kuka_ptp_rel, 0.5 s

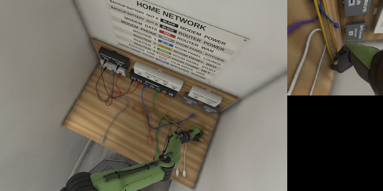R joints -40 50 46 -41 76, -93 -737 813, -69 -24 -69, 33 -95 0, 3, tips 15 33 124, 16 59 126, 7 44 67, -10 41 59. Torso joints 828. Base. Camera 26 -393 2063, 24 -19 -95, -63 -78 -1

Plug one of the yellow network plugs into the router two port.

PTP_REL {A1 -13.20, A2 7.29, A3 19.57, A4 -12.74, A5 8.20}
GRIP(0.0)
SET_thumb({thumb_x 0.4, thumb_y 1.8, thumb_z -0.5})
SET_index({index_x 0.5, index_y -1.4, index_z -0.8})
SET_middle({middle_x 0.1, middle_y 0.2, middle_z -3.7})
SET_ring({ring_x 0.0, ring_y 1.2, ring_z -2.1})
